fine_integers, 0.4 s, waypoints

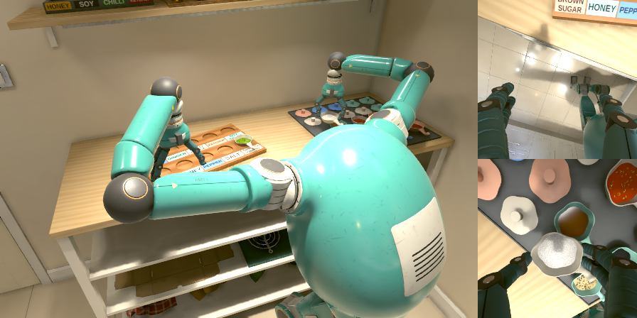R 445 -408 946, 0 0 -100, -83 -56 0, 71, tips 0 -47 146, 12 42 146, -12 42 147. L 323 359 1056, 1 0 -100, 0 -100 0, 126, tips 0 75 145, 12 -74 147, -12 -74 147. Base. Camera -391 619 1578, 70 -45 -56, -57 -82 -4
44470,-40815,94633,-27778,14652,27,7145,0,-4653,14570,1152,4227,14649,-1151,4177,14676,32304,35874,105574,-31370,-28,-87,12610,0,7513,14545,1152,-7406,14654,-1152,-7406,14654,0,0,0

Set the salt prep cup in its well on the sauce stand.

48631,-26666,94565,-27964,14187,5,5661,0,-3912,14554,1152,3736,14607,-1152,3584,14660,32318,35889,105565,-31381,-27,-89,12610,0,7513,14545,1151,-7406,14654,-1152,-7407,14654,4,-2,-1
